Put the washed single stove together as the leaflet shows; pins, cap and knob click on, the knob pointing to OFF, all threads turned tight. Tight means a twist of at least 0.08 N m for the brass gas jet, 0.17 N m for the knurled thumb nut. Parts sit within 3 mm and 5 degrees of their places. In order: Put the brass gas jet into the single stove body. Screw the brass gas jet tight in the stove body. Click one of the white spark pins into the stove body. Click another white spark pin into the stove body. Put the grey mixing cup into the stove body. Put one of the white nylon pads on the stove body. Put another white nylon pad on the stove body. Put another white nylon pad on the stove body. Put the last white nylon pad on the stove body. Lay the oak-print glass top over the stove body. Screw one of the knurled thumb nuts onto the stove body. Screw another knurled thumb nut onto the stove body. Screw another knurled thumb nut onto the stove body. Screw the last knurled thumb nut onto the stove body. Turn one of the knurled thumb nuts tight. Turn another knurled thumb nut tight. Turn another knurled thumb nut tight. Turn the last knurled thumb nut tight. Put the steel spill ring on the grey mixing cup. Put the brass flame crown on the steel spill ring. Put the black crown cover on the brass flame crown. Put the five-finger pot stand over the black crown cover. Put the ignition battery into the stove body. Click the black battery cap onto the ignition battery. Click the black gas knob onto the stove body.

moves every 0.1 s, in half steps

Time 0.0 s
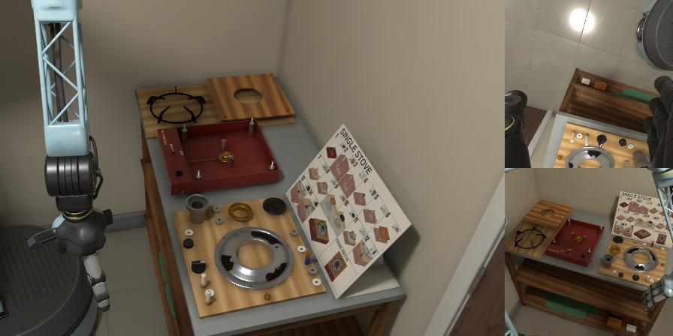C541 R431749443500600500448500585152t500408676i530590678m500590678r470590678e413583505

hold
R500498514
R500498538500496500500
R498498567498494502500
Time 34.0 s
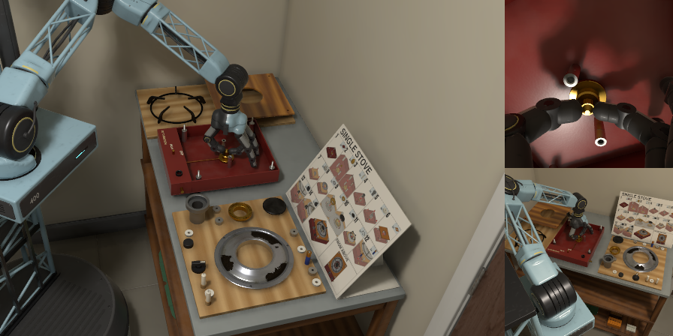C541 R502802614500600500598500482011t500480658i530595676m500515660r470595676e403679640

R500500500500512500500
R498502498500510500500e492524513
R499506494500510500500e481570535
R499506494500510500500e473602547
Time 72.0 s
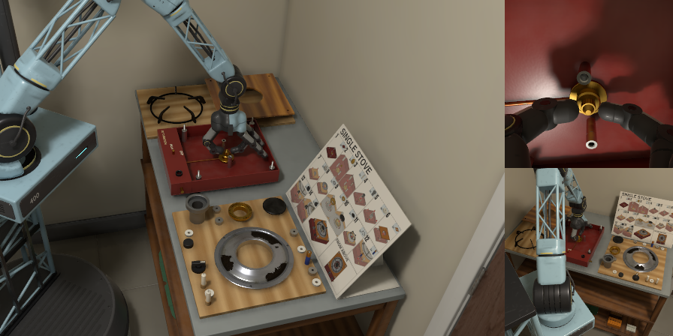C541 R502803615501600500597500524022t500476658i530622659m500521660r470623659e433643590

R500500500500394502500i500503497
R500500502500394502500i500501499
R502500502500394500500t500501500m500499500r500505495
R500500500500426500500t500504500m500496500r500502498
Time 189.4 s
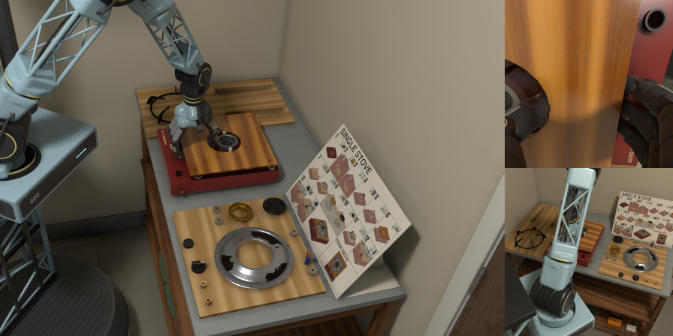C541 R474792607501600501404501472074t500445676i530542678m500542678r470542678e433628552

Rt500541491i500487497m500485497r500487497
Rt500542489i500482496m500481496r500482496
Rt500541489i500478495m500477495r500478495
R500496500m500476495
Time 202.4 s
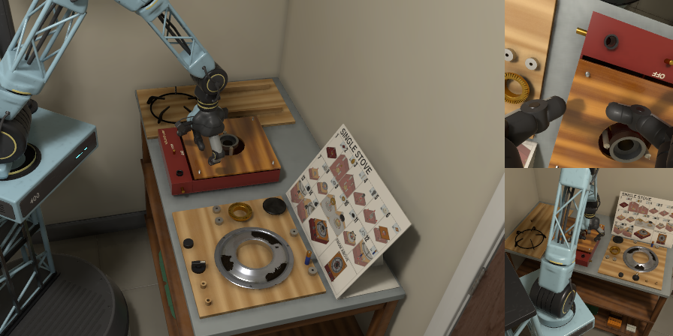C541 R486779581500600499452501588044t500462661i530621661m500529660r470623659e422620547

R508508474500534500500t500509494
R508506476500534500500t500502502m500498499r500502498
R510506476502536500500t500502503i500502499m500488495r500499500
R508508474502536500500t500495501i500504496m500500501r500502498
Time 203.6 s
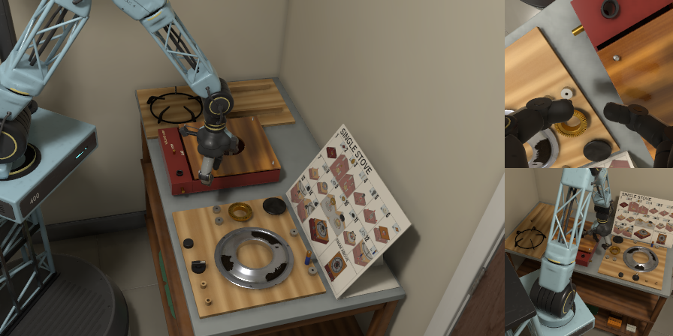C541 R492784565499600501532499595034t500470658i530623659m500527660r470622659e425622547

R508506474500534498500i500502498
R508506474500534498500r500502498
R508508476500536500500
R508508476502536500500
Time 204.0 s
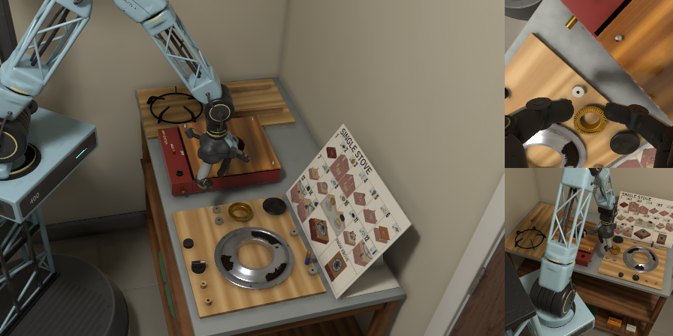C541 R494786560500600501556499583034t500470658i530623659m500527660r470625656e426623547

R508508474502536500500i500503497e505506507
R508510474500534498500
R509516478500532498500
R507526481500528500500
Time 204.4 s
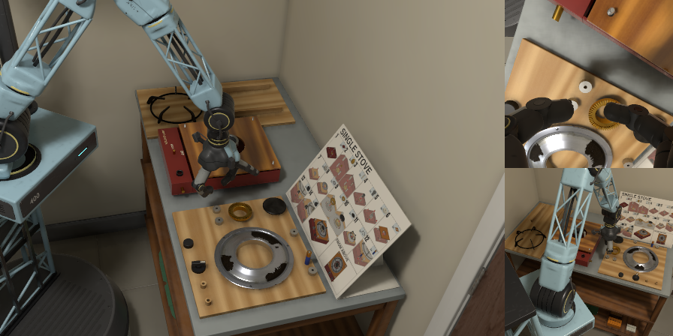C541 R496789555501600502575498566034t500470658i530622659m500527660r470625657e428624549

R506534485500520500500
R503534493
R500528498
R498524500
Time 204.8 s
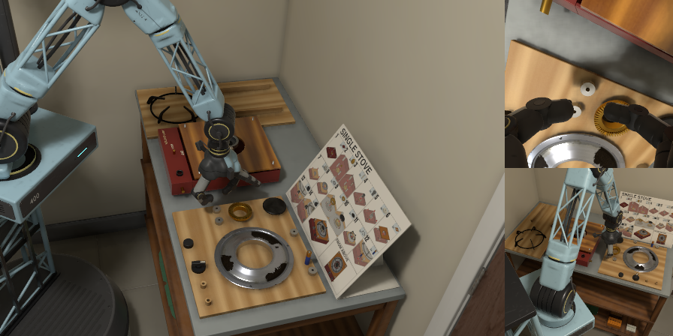C541 R496796553501600502579498561034t500470658i530622659m500527660r470625657e433628549

R500522500
R500520500
R500516500
hold
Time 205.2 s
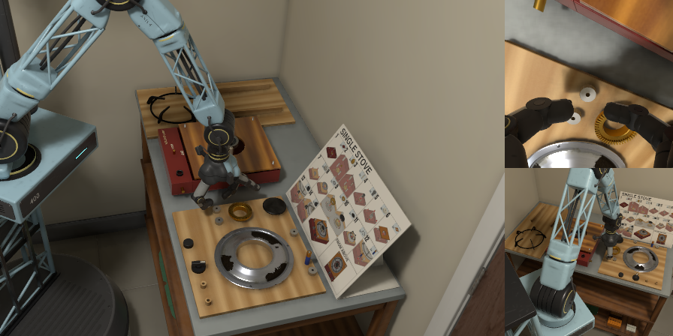C541 R497800553501600501579498561034t500470658i530622659m500527660r470625657e437631550

hold
hold
hold
R500522500500502500500
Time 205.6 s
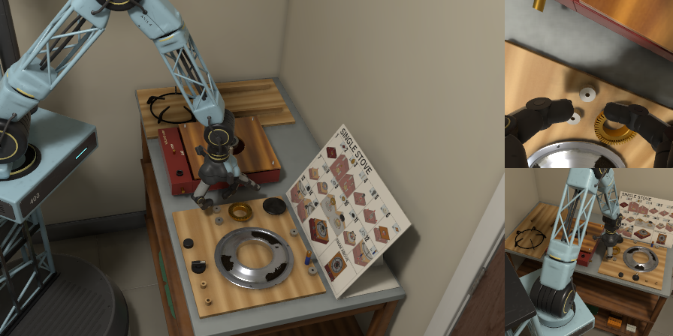C541 R497800553502600502579498561034t500470658i530622659m500528660r470625657e437631550

R500542500
R500548500
R500538500
R498520500
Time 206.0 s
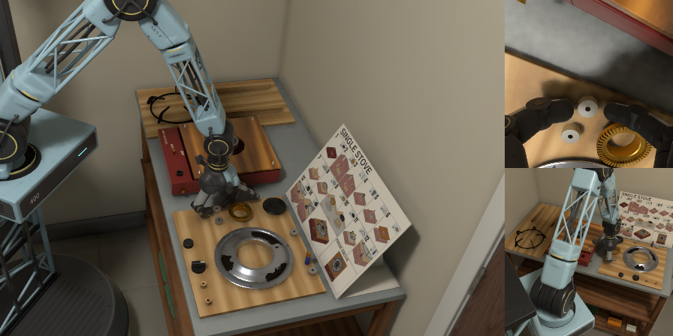C541 R497809553501600501580498560034t500470658i530622659m500528660r470625657e443636550

R500506500
hold
Rt500502500i500502498m500499500
Rt500505500m500496500
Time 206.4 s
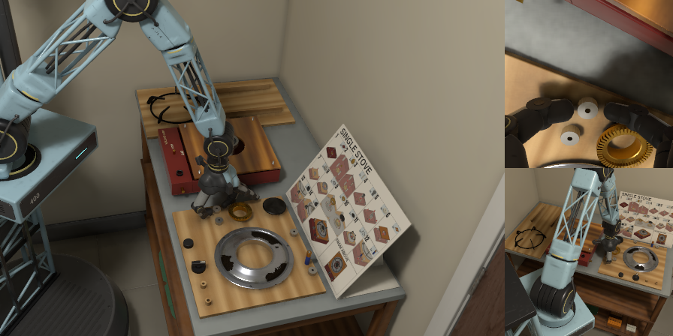C541 R497809553501600501580498561033t500471658i530622660m500527660r470625657e444637550

hold
Rt500504500m500496500
Rt500503500m500496500
Rm500496500
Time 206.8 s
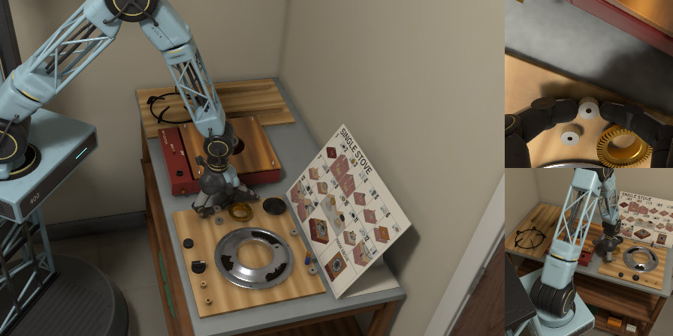C541 R497809553502600501580498561024t500475658i530621660m500522660r470625657e444637550

Rt500503500m500496501
Rt500499500m500499500
Rt500501499i500501499m500497498r500495504
Ri500496503m500496497r500493506
Rt500503498i500494505m500495498r500493506
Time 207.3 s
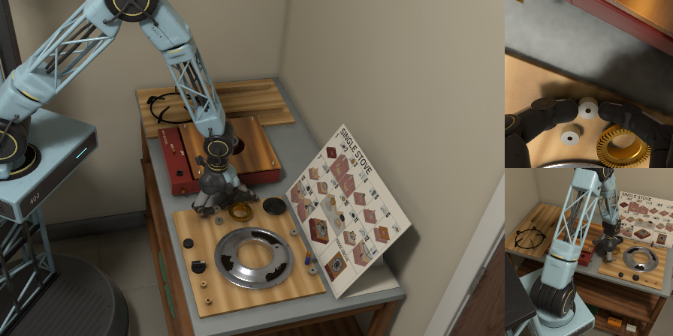C541 R497809553501600501580498561022t500476658i530619662m500521659r470621660e443637550

Ri500494504r500492506
R500496500t500503499i500497502r500492506
R500484500i500498501r500492506
R500472500i500501499r500492505
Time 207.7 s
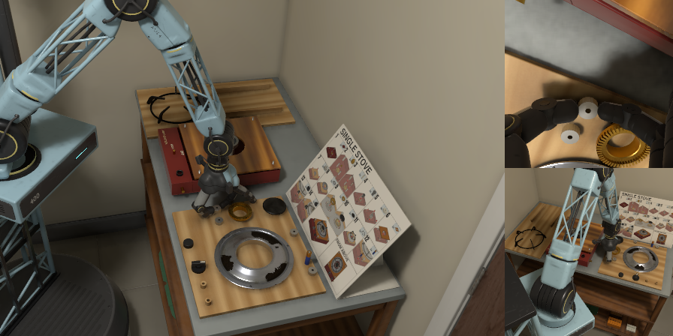C541 R497808553502600501580498561021t500476658i530608670m500520659r470612667e443636550

R498466500r500492505
R498468500
R500480500t500503499i500504497r500494503
hold
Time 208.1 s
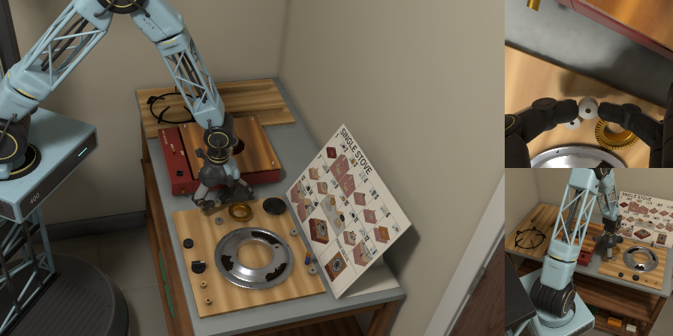C541 R497802553502600502580498560021t500476658i530606671m500520659r470604672e438632549

Rr500496502
hold
R500496500t500504499m500494498
R500478500t500506498m500490496
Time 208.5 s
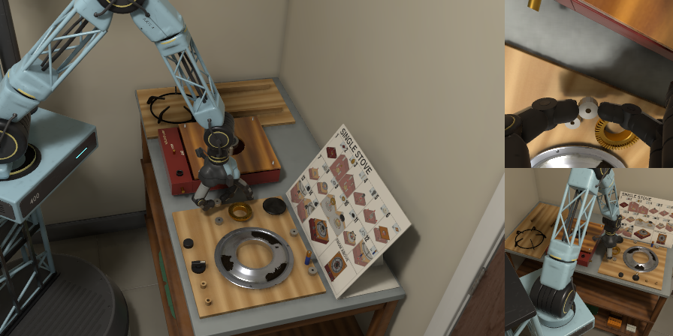C541 R497802553501600501580498561021t500476658i530606672m500520660r470600674e438632550

R500454502t500507497i500504497m500489495r500498501
R502430514t500507497i500503498m500489495r500496502
R507418529m500489495r500496502
R517428556i500503498r500496502e454474529
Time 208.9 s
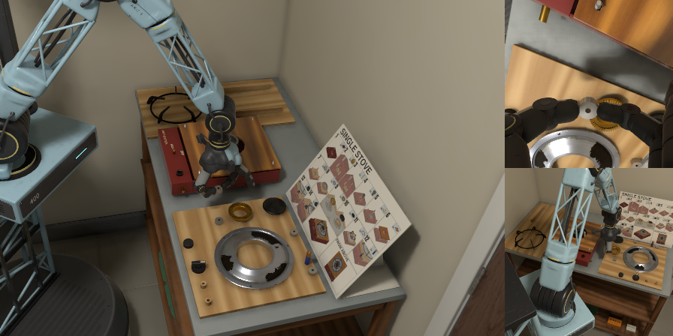C541 R497788557502600502580498561019t500477658i530605672m500519659r470597675e429625550

R525448581500500500500e474490543
R528474599
R531490605
R531498605
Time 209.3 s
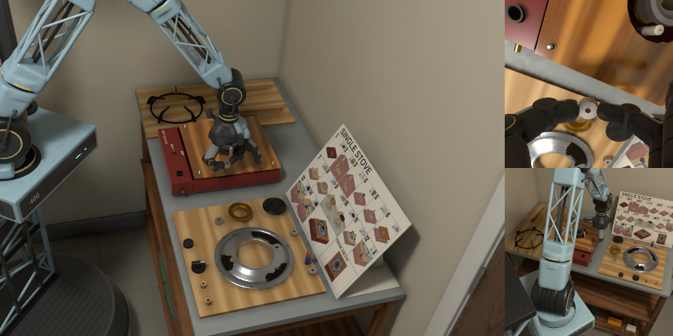C541 R503781577502600501580498561019t500477658i530605672m500519659r470595676e426625560

R529500607
R529500605
R529500605502498500500
R531500605e513532557
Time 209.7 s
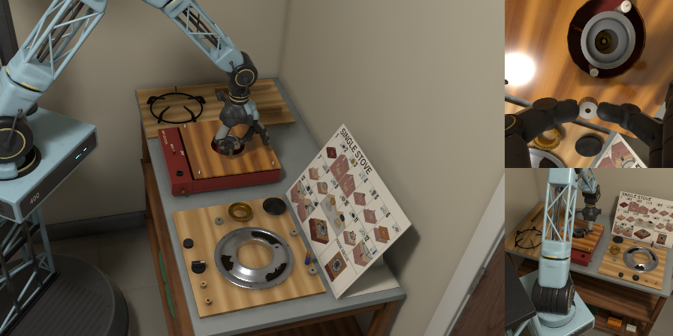C541 R509781600501600501579498561019t500477658i530605672m500519659r470595676e430631571

R531500605e511534559
R529500605500498498500e512536553
R529500605e514538550
R529500605e516542550
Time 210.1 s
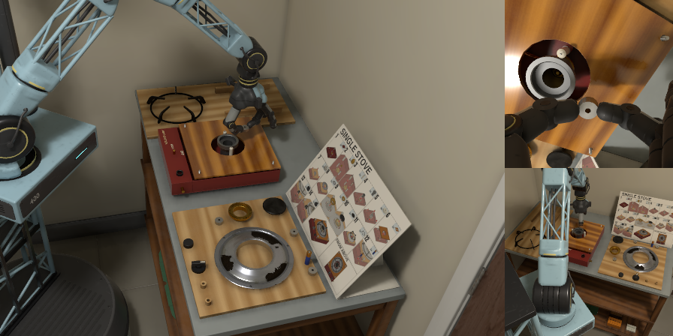C541 R516781623501600501579498562019t500477658i530605672m500519659r470595676e433640584

R529500605e516544550
R528506599e516548550
R526512589
R519522568
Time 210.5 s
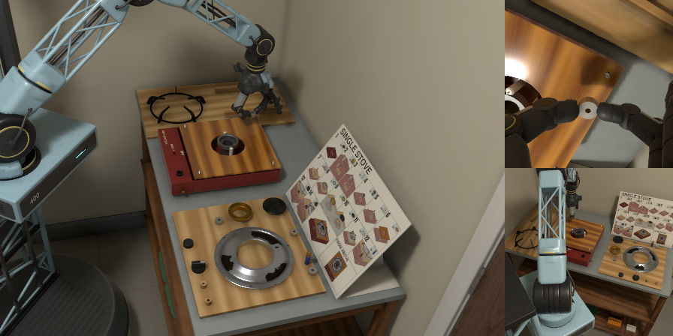C541 R522782645501600501579498562019t500477658i530605672m500519659r470595676e437651595

R513526543
R505518517
hold
hold
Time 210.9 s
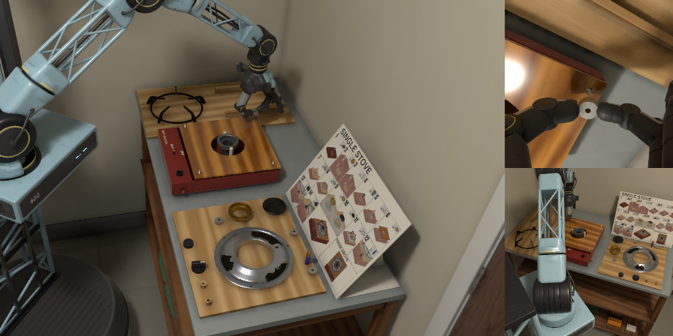C541 R524786651502600501579498562019t500477658i530605672m500519659r470595676e439656598

hold
hold
hold
R497516507502498500500
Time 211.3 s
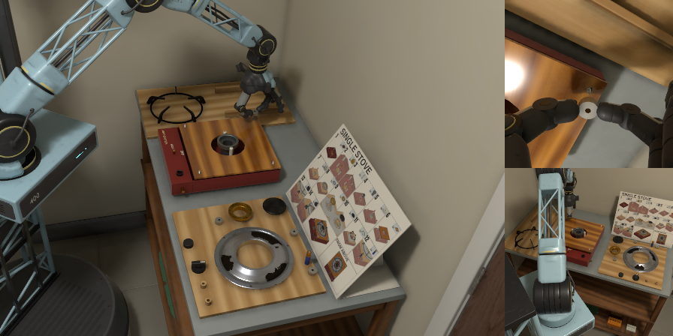C541 R524786651502600502578497562019t500477658i530605672m500519659r470595676e438655598

R494534511
R493536509
R496522503
hold
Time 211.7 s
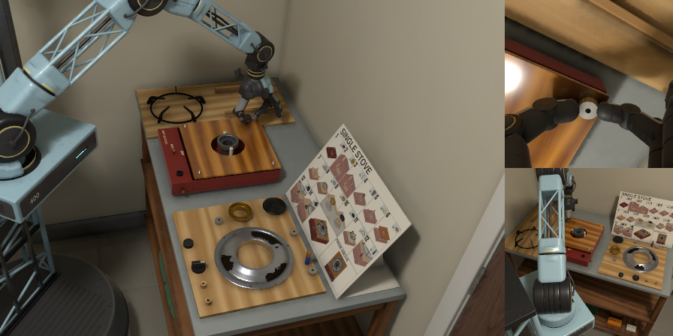C541 R523793652502600502578497562019t500477658i530605672m500519659r470595676e440659600

R500502500
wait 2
Rt500504498i500501499m500494497
Rt500500501i500501500m500499500
Rt500499500m500501500
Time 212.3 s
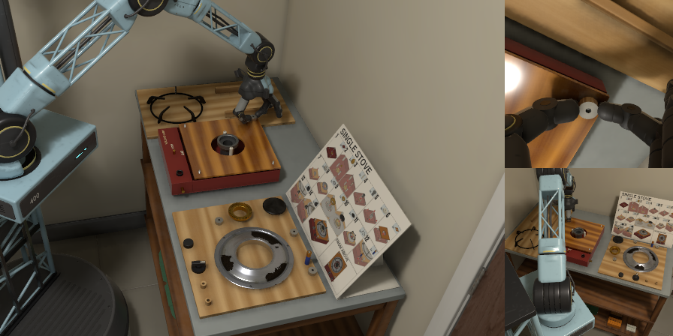C541 R523793652502600502578497562021t500476658i530604673m500521660r470595676e440659600

R500500500t500499500i500502499
Rt500499499m500501499
Rt500499500i500501500m500501500r500502499
Rt500496500i500501499m500504500
Rt500495500
